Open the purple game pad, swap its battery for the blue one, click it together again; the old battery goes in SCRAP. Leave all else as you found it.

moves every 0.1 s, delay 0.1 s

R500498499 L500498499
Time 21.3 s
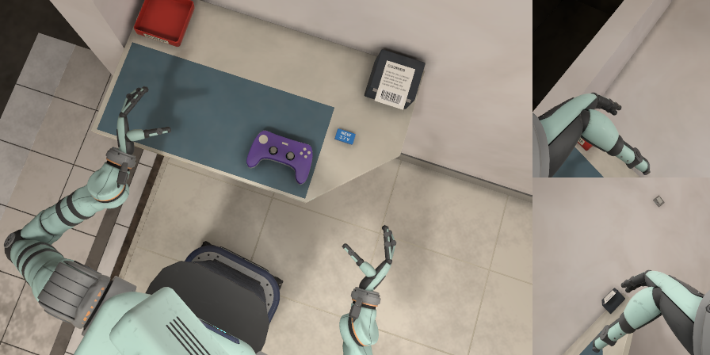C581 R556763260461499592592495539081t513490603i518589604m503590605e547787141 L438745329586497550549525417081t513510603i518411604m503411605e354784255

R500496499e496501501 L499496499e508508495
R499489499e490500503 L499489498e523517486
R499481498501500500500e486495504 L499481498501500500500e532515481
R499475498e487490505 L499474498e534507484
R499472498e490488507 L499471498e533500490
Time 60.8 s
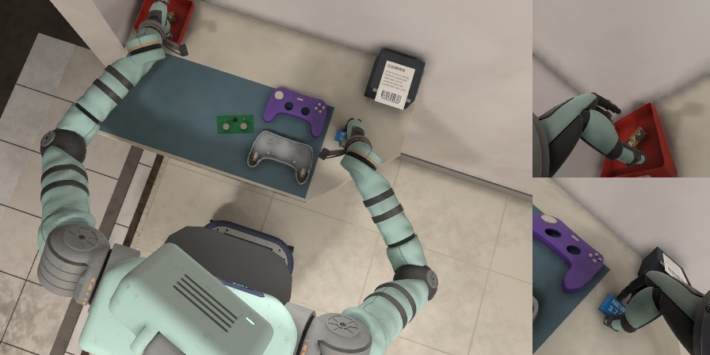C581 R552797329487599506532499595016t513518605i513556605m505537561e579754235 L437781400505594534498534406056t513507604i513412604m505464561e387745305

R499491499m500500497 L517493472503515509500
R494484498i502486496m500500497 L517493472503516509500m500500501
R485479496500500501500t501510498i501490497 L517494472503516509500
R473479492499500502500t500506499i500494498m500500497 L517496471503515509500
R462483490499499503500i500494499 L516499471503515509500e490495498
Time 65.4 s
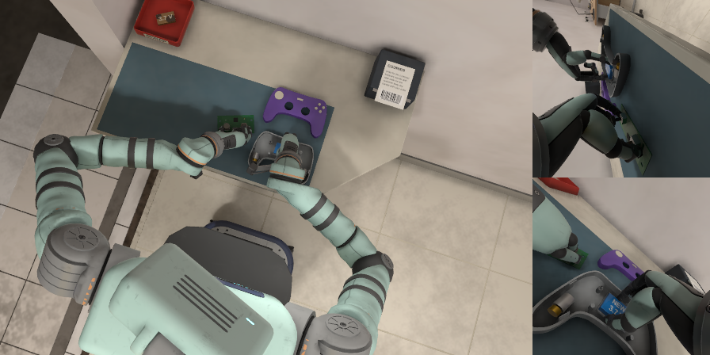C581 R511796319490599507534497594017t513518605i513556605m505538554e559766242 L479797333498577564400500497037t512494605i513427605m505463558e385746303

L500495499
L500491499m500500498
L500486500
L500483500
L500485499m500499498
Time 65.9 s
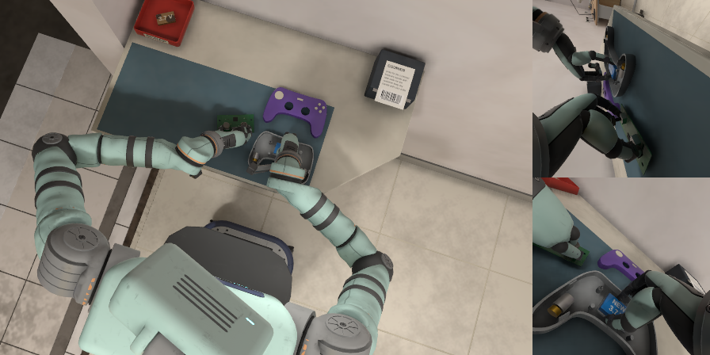C581 R511796319490599506534498594017t513518605i513556605m505538554e559766242 L479793333498577564400500497037t512494605i513427605m505463555e385744305

L500489499
L500494499
hold
hold
R500499498t500504499i500497499
R500499497t500501500i500499500
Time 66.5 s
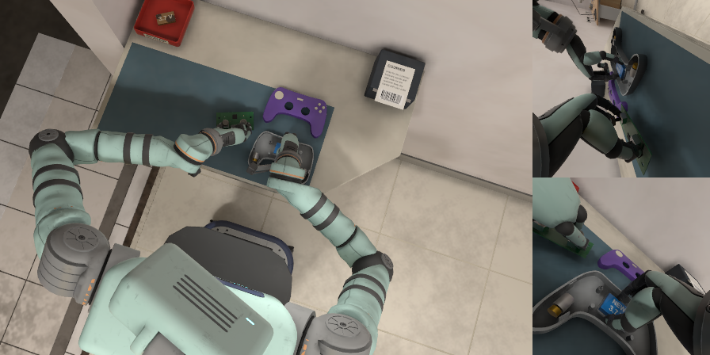C581 R511796319490599506534498594017t513518605i513556605m505538554e559766242 L479790333499577564400500497037t512494605i513427605m505462553e384742306

R500496497t500499500i500501500
R500493499t500498500i500501500
R501490501501500501500t500497500i500502500
R502489503503500502500t500498500
R506491507507500504500t500499500i500503500m500499502
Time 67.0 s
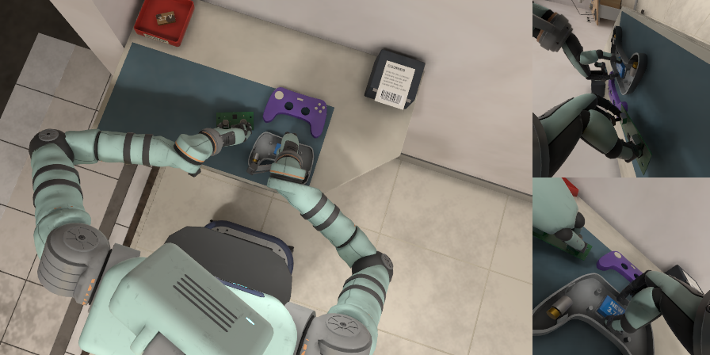C581 R511793320489599507534497594020t513516605i513558605m505538554e560765242 L479790333499577564400500497037t512494605i513427605m505462553e384742305

R509495510509500506500t500501500m500499504e517493496
R508500508508500505500i500502500m500499506
R505504504505500503500m500500505
R502506500t500501500m500500504 L500498499
R500506499
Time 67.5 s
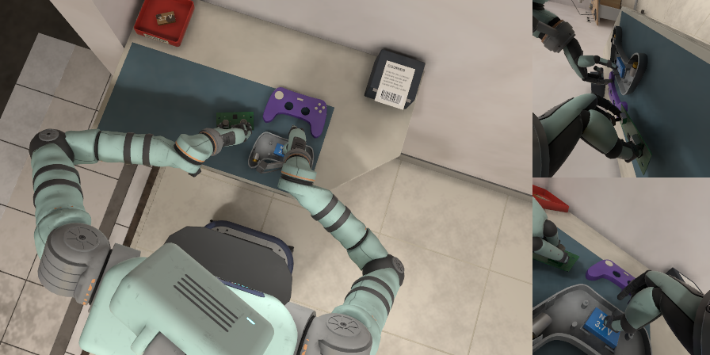C581 R514793324481596519535488593021t513516605i513561605m505537560e565764239 L479790333498577564400500497037t512494605i513427605m505462553e384742306

R500507498
R500509498
R500510499
R500510500
R500506501
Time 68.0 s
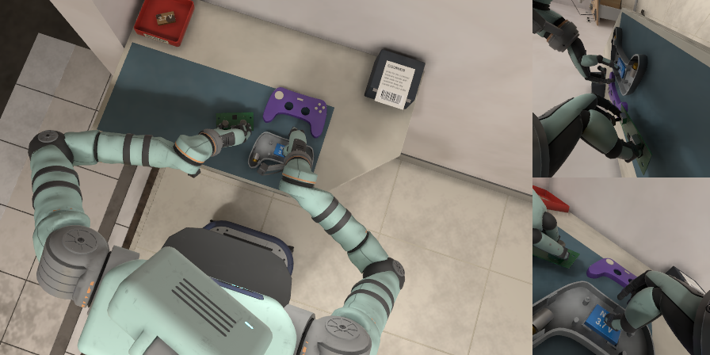C581 R514794323481596519535489593017t514519604i513561605m505536562e565764239 L479789333499577564400500497037t512494605i513427605m505462553e384742306

R501501502501500500500t498496501
R503492502501500501500
R507484499501500503500t497497501
R517483493502499508500t499499500e522490488
R528487488502499513500t500501500m500500501
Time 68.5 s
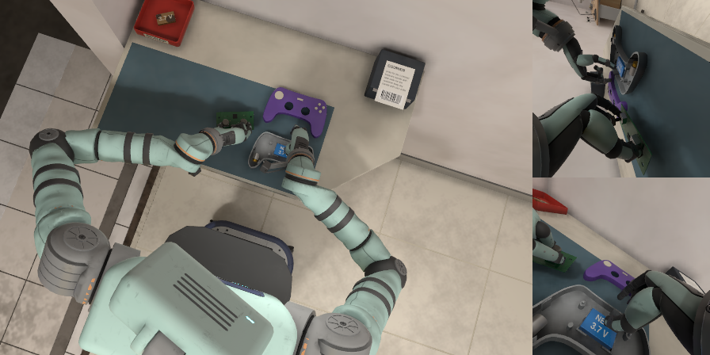C581 R517790324477595519535490593021t512515605i513561605m505536562e570762237 L479790334499577564400500497037t512494605i513427605m505462553e384742306

R534490486502498516500 L500498497500500501500
R535492487502498517500t501501500
R535493488502498517500
R534493489501498516500
R527494490501499513500
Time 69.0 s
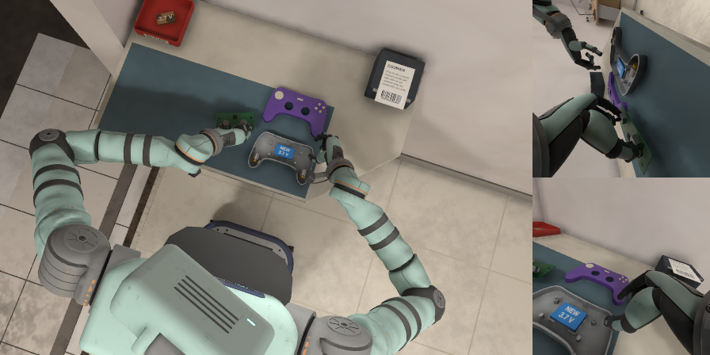C581 R534785317449584521533497594020t512516605i513561605m505536562e587751220 L479790333498577564400500497037t512494605i513427605m505462553e384742306

R519495493501499510500
R510496496
hold
hold
hold
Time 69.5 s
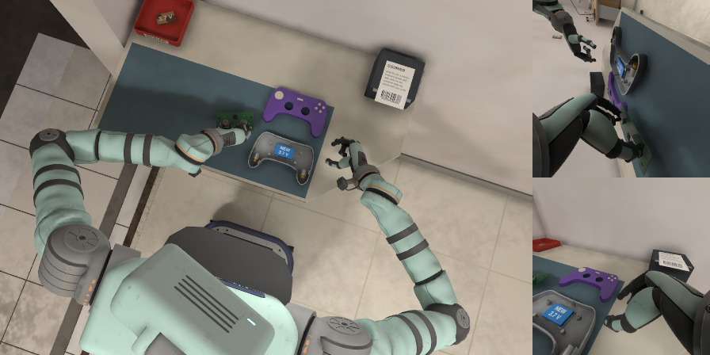C581 R541784315439577521532500595020t513516605i513561605m505536562e591746216 L479790333498577564400500497037t512494605i513427605m505462553e384742306

R499499499
L501498499
L506496496500502500500
L513495491499504500500
L523494484498508500500e517497510
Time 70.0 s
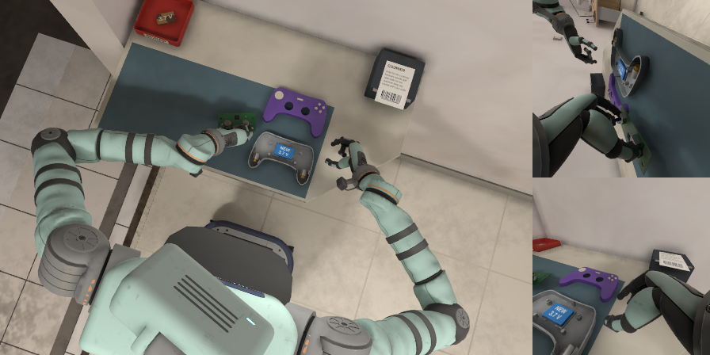C581 R541784315439577521532500595020t513516605i513561605m505536562e591746216 L482789332500577564400500500037t512494605i513427605m505462553e387742307

L532494479498512500500
L538495476498514500500
L540497475497514500500
L536499477497513500500
L530500480498511500500
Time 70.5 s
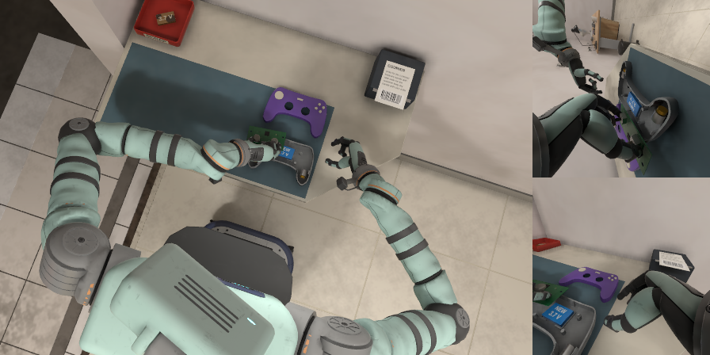C581 R541784315439577521532500595020t513516605i513561605m505536562e591746216 L503788320514580558403499524037t513494605i513427605m505462553e403742313

L522501485498508500500
L515501490499506500500
L507502494
L502502497
L500501499
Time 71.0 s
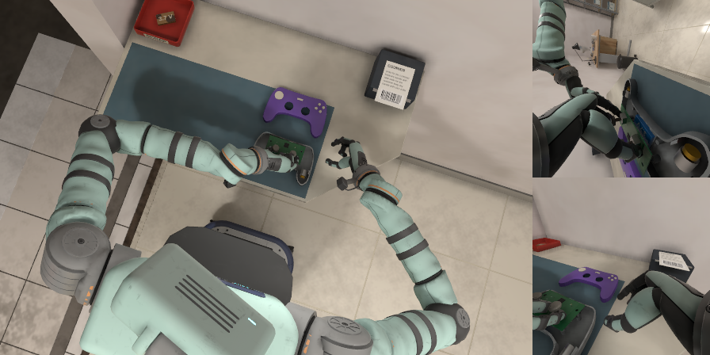C581 R541784315439577521532500595020t513516605i513561605m505536562e591746216 L511789315519581556406499533037t512494605i513427605m505462553e410742313

hold
L499499499499501500500
hold
hold
hold
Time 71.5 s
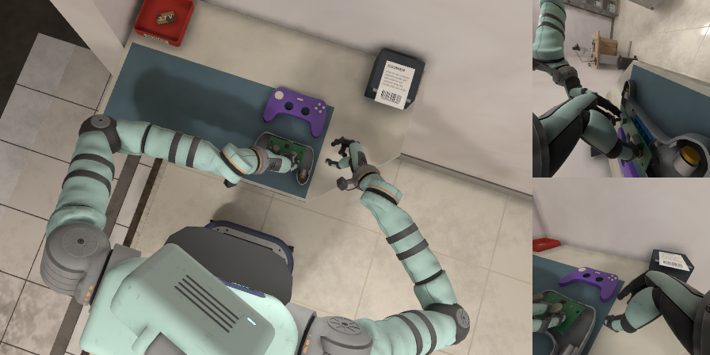C581 R541784315439577521532500595020t513516605i513561605m505536562e591746216 L511790315519581555406500534037t512494605i513427605m505462553e410742314

hold
L498498500
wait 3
L498501499501499499500
L498503499502499499500
L499503499
